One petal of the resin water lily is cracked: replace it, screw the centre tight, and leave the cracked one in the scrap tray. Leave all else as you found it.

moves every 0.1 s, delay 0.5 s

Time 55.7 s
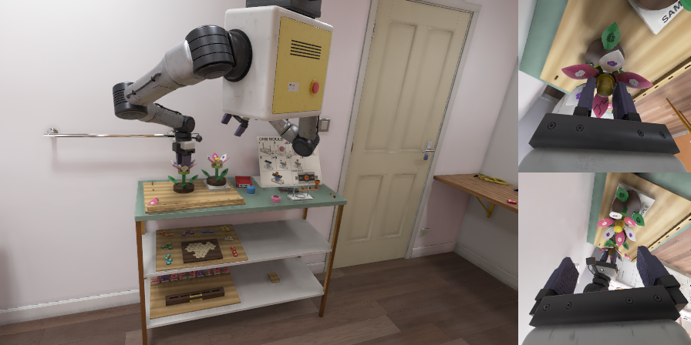C519 R473567593454588505566538435094e560573581 L425606566500600500573500432030e400531494

L500501500500498500500
L500501500500491500500
L500502500500480500500
L501503500500464500500
L501504499500450500500e503510496
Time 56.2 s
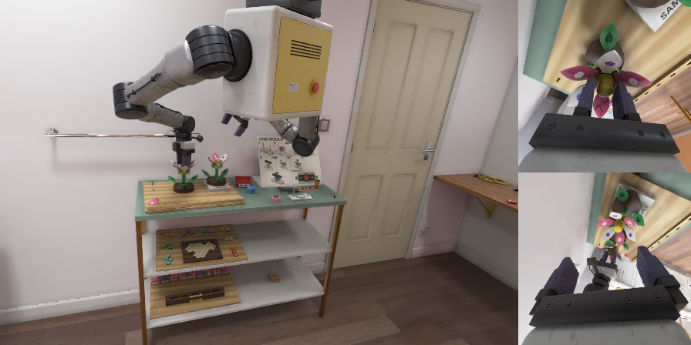C519 R473567593454588505566538435094e560573581 L425606566500600500573500431027e400531494

L501505499500443500500e504512496
L501506499500441500500e505514495
L501506499500441500500e505515494
L501507499500441500500e506516494
L501507499500441500500e507516494
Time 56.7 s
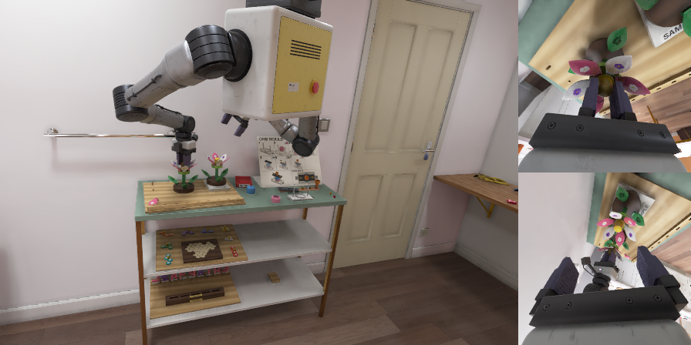C519 R472567593454588505566538435094e560573581 L425606566500600500596500472022e401534493

L501507499500441500500e508517493
L501507499500441500500e508517493
L501507499500441500500e509517493
L501507499500441500500e510517493
L501507499500441500500e511517493
